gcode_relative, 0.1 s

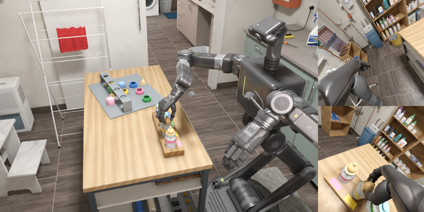R 470 -102 132, 1 4 -100, 97 25 2, 27, tips 15 25 124, 24 67 125, 6 68 125, -10 43 56, -22 42 51. L 350 397 317, 0 0 -100, -97 -25 0, 96, tips 15 12 123, 21 -106 124, 4 -106 125, -13 -107 122, -28 -104 102. Base. Camera 738 960 950, -17 -81 -55, -98 22 -2

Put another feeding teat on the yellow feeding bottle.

T1 G91 G1 X0.2 Y-0.2 Z0.8 A0.0 B0.0 C0.0 S12.5
T1 M100 (thumb) 0.2 -5.7 1.2
T1 M100 (index) 0.5 2.8 1.3
T1 M100 (middle) 0.1 2.9 0.9
